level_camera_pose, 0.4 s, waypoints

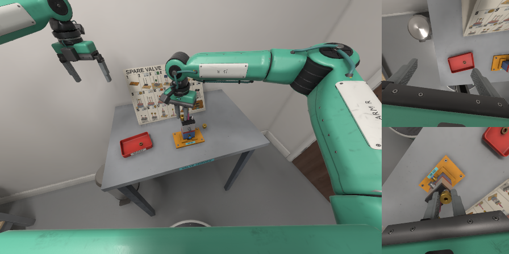R -37 366 415, 0 100 1, -95 0 31, 23. L -384 228 483, 0 100 0, 100 0 1, 110. Camera 530, 0 72 69, 100 0 0
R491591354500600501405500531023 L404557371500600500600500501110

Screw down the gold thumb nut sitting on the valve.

R490591354500600500445500584017
